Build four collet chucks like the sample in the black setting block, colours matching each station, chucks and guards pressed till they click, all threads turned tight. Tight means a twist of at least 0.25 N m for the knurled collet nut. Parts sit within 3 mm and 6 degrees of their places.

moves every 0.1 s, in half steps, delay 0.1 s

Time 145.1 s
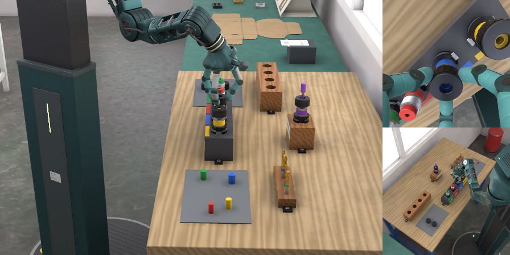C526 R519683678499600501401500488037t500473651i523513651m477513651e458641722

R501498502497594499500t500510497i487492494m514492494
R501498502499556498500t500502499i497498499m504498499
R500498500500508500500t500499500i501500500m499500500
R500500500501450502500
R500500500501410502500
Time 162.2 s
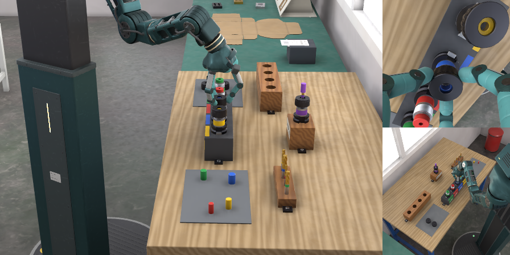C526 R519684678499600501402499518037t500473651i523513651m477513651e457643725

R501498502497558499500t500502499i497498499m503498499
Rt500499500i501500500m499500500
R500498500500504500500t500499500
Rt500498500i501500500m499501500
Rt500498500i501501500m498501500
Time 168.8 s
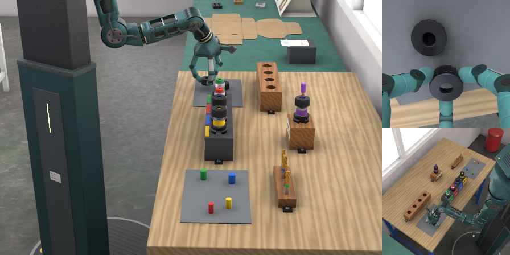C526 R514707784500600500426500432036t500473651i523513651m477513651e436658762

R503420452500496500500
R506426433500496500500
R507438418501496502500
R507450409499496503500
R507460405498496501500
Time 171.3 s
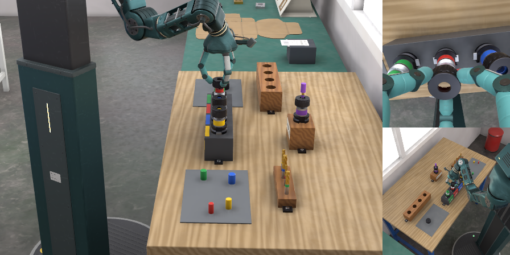C526 R521677698500600500436500423036t500472651i521512651m477514651e462640725

R497518499i478486488m525482485
R500520500i478486488m525482485
R500518500i478486488m525482485
R500512500t500521490i479486488m524482485
Ri479486488m524482486
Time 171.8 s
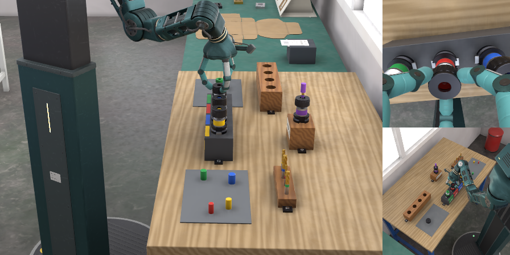C526 R521681698500600500436500423036t500473651i521512651m477513651e461641726

Rt500521491i479486488m523482486
Ri479486488m523482486
Ri479486488m523482486
R498504501500506500500i479486488m523482486
R496504502500546500500i479486488m523481486
R496504502500588500500i479486488m523481486
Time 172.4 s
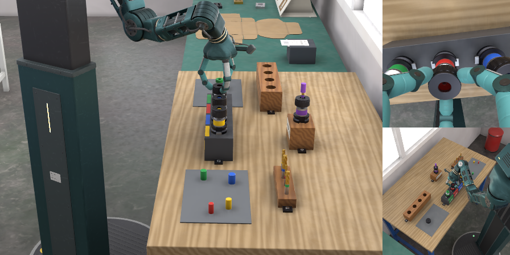C526 R521681698500600500435500424036t500473651i521512651m477513651e461642726

R499504503500608500500i479486489m522481486
R499504503500612500500i480486489m522481486
R499504503500614500500i480487489m522481486
R501504502497606499500t500516493i485490492m518486490
R501504502497568499500t500505498i495496498m506495498
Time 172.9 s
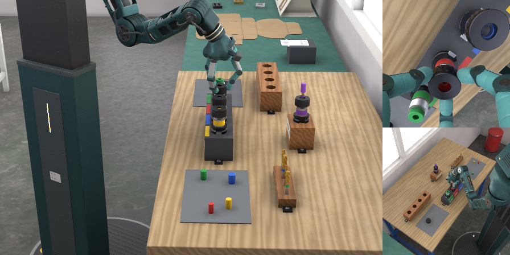C526 R520682698500600501400500507036t500473651i521512651m477513651e454649736

R501504502499522498500t500499500i501500500m500500501
R503504501500464500500t500499500m499500500
R502504499501418502500t500499500i501500500
R502502499500396500500
R500500500500392500500
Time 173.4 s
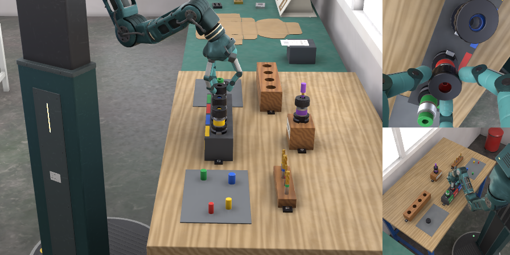C526 R520682698499600500400499507041t500470651i523514652m475515652e454649736

R500498500500392500500
R500498500502400499500t500498501i501501501m500500501
R500498500502438499500t500504499i494497498m505497499
R502500499502484499500t500514496i482489492m517490493
R500500500500538500500t500523490i471483483m527484484
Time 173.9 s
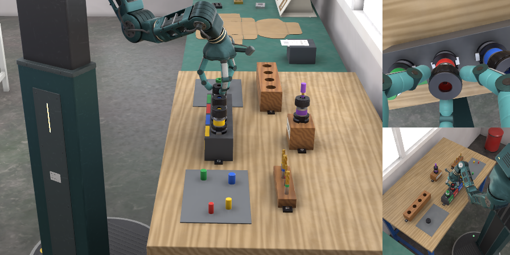C526 R520682698500600500431500428041t500469652i524514652m476514652e460643727

R500500500498584501500i474485485m526485485
R501498502500604500500t500517493i478488488m521488489
R501498502499606498500t500514495i482489491m518489491
R500498500499606498500t500512495i483490491m516490492
R500498500497600499500t500509497i488493495m512493495
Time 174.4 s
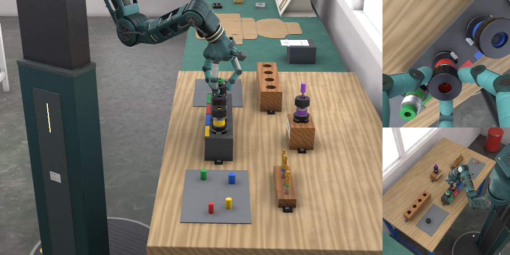C526 R520682698500600501401500489037t500472651i522513651m477513651e455648734

R503498501497564499500t500503499i496498499m504497499
R502498499500518500500t500500499i501500500m499500500
R502500499500462500500t500499500
R502500499500416500500
R500500500500396500500i500500499
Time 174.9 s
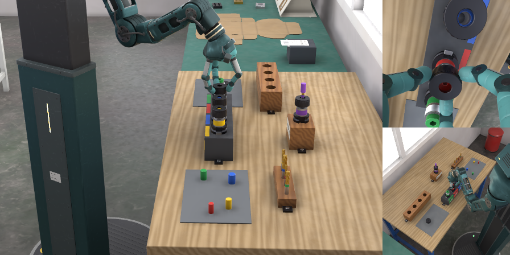C526 R520682698500600500403500525041t500471651i524514652m475514652e454650738

R500500500500394500500
R500500500501392502500i499500500
R500500500503400501500t500502500i496498499m504498499
R500500500502436499500t500512496i484491494m515491494
R500500500502482499500t500521491i474485485m526485486
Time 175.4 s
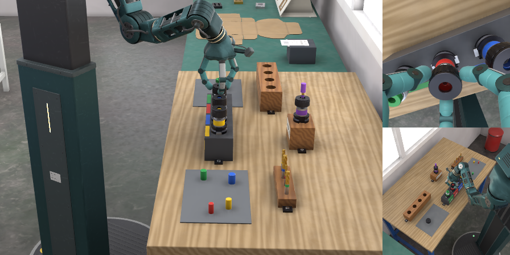C526 R520682698500600499425499434041t500470652i524514652m476514651e459643728

R500498500500540500500t500521491i473484484m527484485
R500498500500584500500t500518492i477486487m523486487
R500498500500604500500t500516493i479488489m521488489
R500498500500606500500t500514494i481489490m519489490
R500498500499606498500t500513495i482490491m518489491
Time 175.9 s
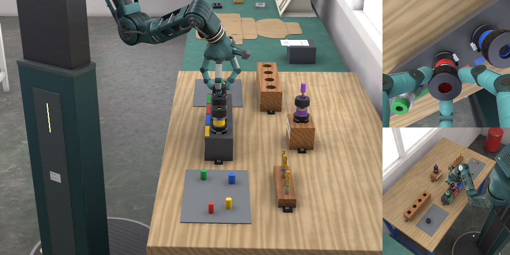C526 R520682698499600500405500470037t500472651i522513651m477513651e456647732

R500498500497600499500t500510496i487492494m514492494
R502498499497564499500t500503499i495497498m505497498
R502498499499518498500t500499500i501500500m499500500
R500498500500462500500
R499500498501416502500
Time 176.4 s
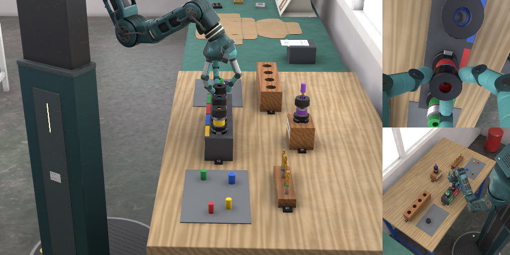C526 R520682698500600500407500536039t500471651i523514652m476514652e453650739

R500502500501396502500
R500502500500394500500
R500500500502392499500
R500500500503398501500t500502500i497498499m504498499
R500498500503436501500t500512496i484491493m516491493
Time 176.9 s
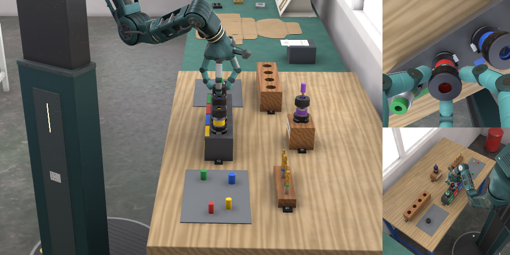C526 R520682698500600499414500449041t500470651i524514651m475514652e457645730

R500500500502482499500t500521491i473485485m526485486
R500500500500538500500t500522490i472484483m528484484
R498498501500584500500t500519492i475485486m525486487
R500498500500604500500t500518493i477487488m522487489
R500498500500606500500t500516494i479488489m520488490
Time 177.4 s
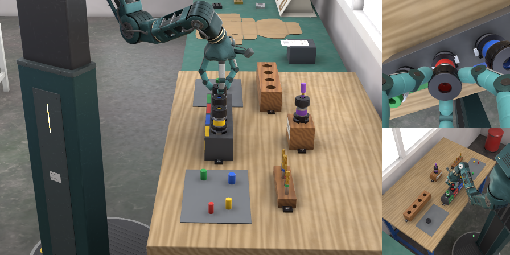C526 R520682698500600500413500451036t500472651i522513651m478513651e457645730

R500498500497606499500t500515494i480488490m519489490
R500498500497600499500t500511496i485491493m514492493
R502498499499564498500t500504499i495497498m505497498
R502498499499518498500t500499500i501500500m499500500
R502500499500462500500
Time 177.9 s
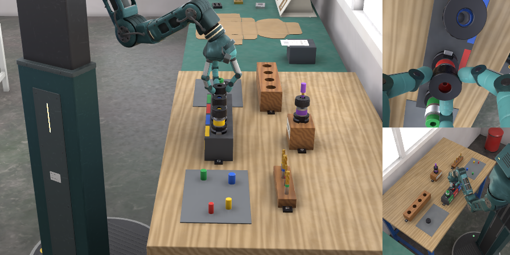C526 R520682698500600500406500535038t500472651i522513651m477514651e453650738

R502500499501416502500
R499500498501396502500
R500502500500392500500
R500500500500392500500
R498500501503398501500t500498501i501501501m499500501
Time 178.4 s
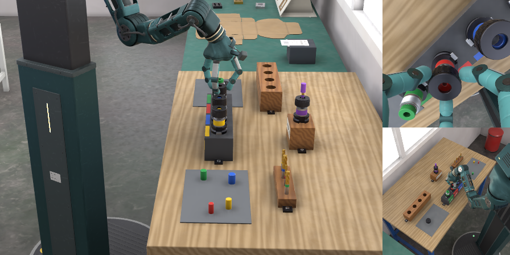C526 R520682698500600499405500468041t500470651i524514651m475515652e456647732

R500500500503434501500t500507498i490494496m511494496
R500500500502482499500t500518493i478487489m522487489
R498500501502538499500t500524490i472484483m529483483
R498498501500582500500t500520492i475486486m526485486
R499498503500602500500t500518493i478487488m523487488
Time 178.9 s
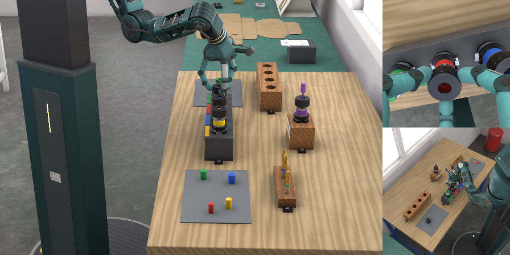C526 R520682698500600500423500436037t500472651i522512651m477513651e459644728

R501498502500606500500t500516494i480489490m520488490
R501498502500606500500t500514494i482490491m518490491
R501498502497600499500t500510496i487492494m513492494
R502498499497564499500t500504499i495497498m505497498
R502498499499518498500t500499500i501500500m500500499
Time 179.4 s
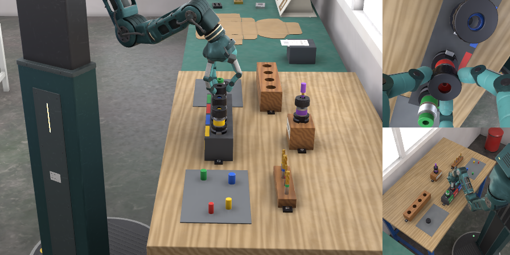C526 R520682698500600501404499527037t500472651i522513651m477513651e454650738

R502498499500462500500t500499500m499500500
R502500499501416502500
R500500500501396502500
R500502500500392500500
R500500500502392499500
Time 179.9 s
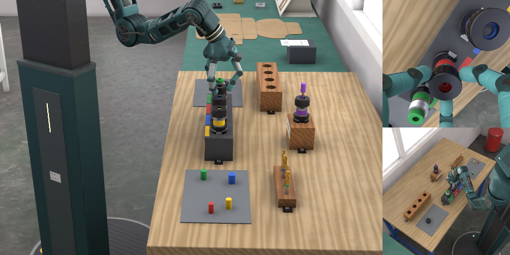C526 R520682698499600500401499487041t500470652i524514652m475514652e455648734

R500500500503400501500t500502500i497498499m504498499
R500498500502436499500t500512496i485491494m515491494
R500500500502474499500t500521492i475486487m525486487
Rt500522491i474485485m526485485
Rt500518492i477487487m523487487
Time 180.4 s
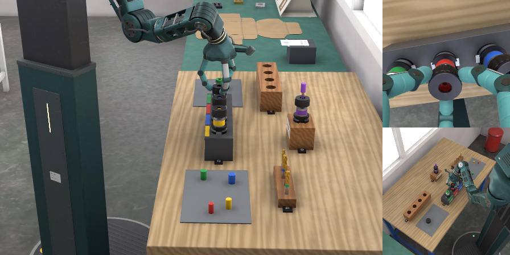C526 R520682698500600500433500426037t500472651i522513651m477513651e460642727

Rt500515493i481489490m519489490
Rt500513495i483490492m517490492
R500498500500508500500t500511495i485491493m515492493
R500498500498544501500t500511496m514492494
R498500501498584501500
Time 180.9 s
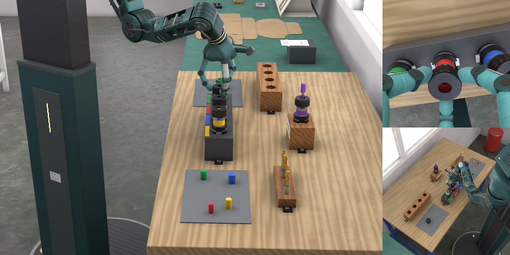C526 R520682698500600500428500430037t500471651i522513651m477513651e460642727

R498498501500604500500t500513496m516491493
R501498502499606498500
R501500502499606498500
R500498500499600498500t500509497i488493495m512493495
R502498499499564498500t500503499i496498499m504497499
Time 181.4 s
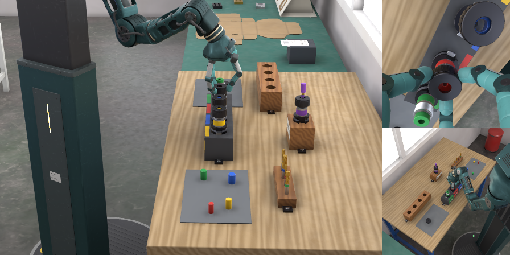C526 R520682698500600501402500518037t500472652i522513651m477513651e454649736

R502500499498518501500t500499500i501500500m499500500
R502500499498460501500t500498500
R500500500501416502500i500500499
R500500500501396502500
R500502500502392499500
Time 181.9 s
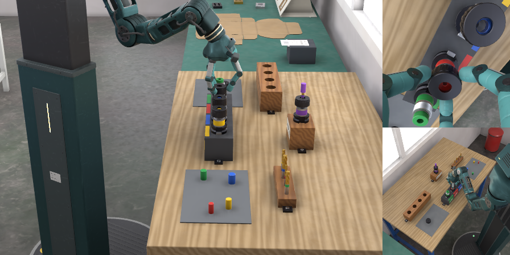C526 R520682698499600500400499497041t500469652i524514651m475514652e454649736

R500500500502394499500
R500498500502400499500t500502500i503501501m499501500
R503498501502436499500t500504499i496498499m505497498
R500500500503482501500t500514495i484491493m517490492
R498500501501538502500t500522491i473484485m528484485
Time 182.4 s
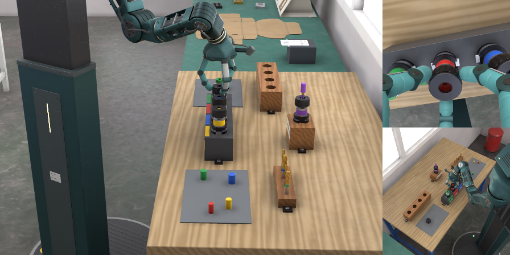C526 R521682698501600500432500427040t500471652i523514651m476514651e460643727

R498500501500584500500t500521491m527484485
R498498501500604500500t500519492i477487488m525486487
R498498501500608500500t500516493i480489490m522487489
R500500500497608499500t500515494i482490491m520488490
R501498502497600499500t500511496i487493494m514491494
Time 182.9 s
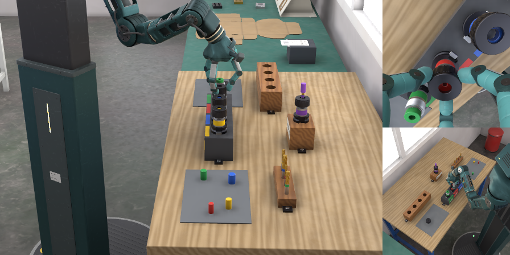C526 R520683698500600501400500499037t500472651i522512651m477513651e455648734

R500498500497564499500t500503499i495497498m505497498
R502500499499518498500t500499500i501500500m500500499
R502500499500462500500t500499500m499500500
R500500500501416502500
R500500500500396500500
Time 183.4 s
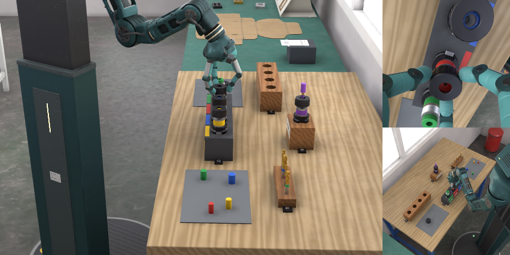C526 R520682698500600500401500516041t500470652i524514651m475514651e453650738

R500500500500394500500
R500500500500394500500
R500500500502400499500t500499501i501501501m500500501
R500498500502436499500t500509497i490494496m511494496
R500498500501482502500t500518493i478488489m522487489
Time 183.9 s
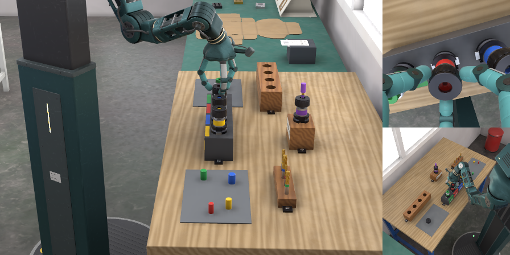C526 R520682698501600500429500429042t500470652i524514652m475514652e459644728

R500500500501540502500t500522490i473485485m527485485
R500498500500584500500t500518492i478487488m523487488
R498498501499604498500t500516494i481489491m520488490
R500498500499606498500t500515495i483490492m518489491
R500498500498606501500t500514495i484491492m517490492
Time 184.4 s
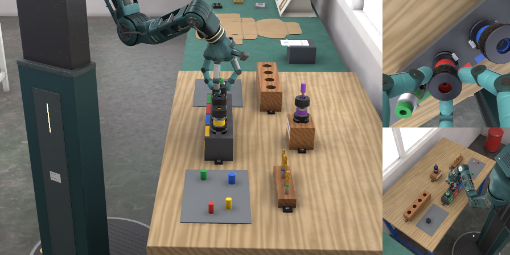C526 R520683698500600501402500479037t500472651i522513651m477513651e456647732

R500498500497600499500t500510496i488493494m513492494
R502498499499564498500t500503499i496498499m505497499
R502498499499518498500t500499500i501500500m500500499
R502500499500462500500t500499500m499500500
R500500500501416502500
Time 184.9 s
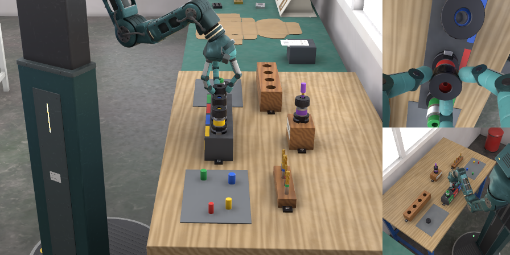C526 R520682698500600500405500532040t500471652i524514652m476514652e453650739

R500500500501396502500
R500500500500392500500
R500500500502392499500
R500500500502400499500t500502500i498499500m503498499
R500500500502436499500t500511496i487493495m514492494
